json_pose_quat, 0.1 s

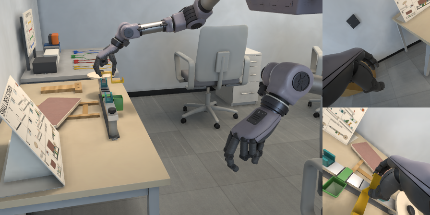R 459 -650 935, 1 0 -100, 98 -18 1, 44, tips 14 16 124, 23 75 125, 5 75 125, -12 43 56, -28 40 51. L 390 330 931, 0 0 -100, -100 0 0, 47, tips 15 -16 125, 23 -77 126, 5 -78 126, -11 -40 66, -27 -38 59. Base. Camera 868 922 1336, -38 -86 -34, -91 41 -1
{"right": {"position": [0.459, -0.650, 0.935], "rotation": [0.003, 0.767, 0.642, 0.002], "gripper": 0.044, "thumb": [0.014, 0.016, 0.124], "index": [0.023, 0.075, 0.125], "middle": [0.005, 0.075, 0.125], "ring": [-0.012, 0.043, 0.056], "little": [-0.028, 0.040, 0.051]}, "left": {"position": [0.390, 0.330, 0.931], "rotation": [0.001, 0.705, -0.709, -0.001], "gripper": 0.047, "thumb": [0.015, -0.016, 0.125], "index": [0.023, -0.077, 0.126], "middle": [0.005, -0.078, 0.126], "ring": [-0.011, -0.040, 0.066], "little": [-0.027, -0.038, 0.059]}, "base": [0.000, 0.000, 0.000]}

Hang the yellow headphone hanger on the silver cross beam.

{"right": {"position": [0.461, -0.650, 0.909], "rotation": [0.003, 0.770, 0.639, 0.000], "gripper": 0.029, "thumb": [0.017, 0.037, 0.120], "index": [0.022, 0.064, 0.123], "middle": [0.005, 0.063, 0.122], "little": [-0.027, 0.040, 0.051]}, "left": {"gripper": 0.046, "index": [0.023, -0.078, 0.125], "middle": [0.005, -0.079, 0.126], "ring": [-0.012, -0.040, 0.066]}}
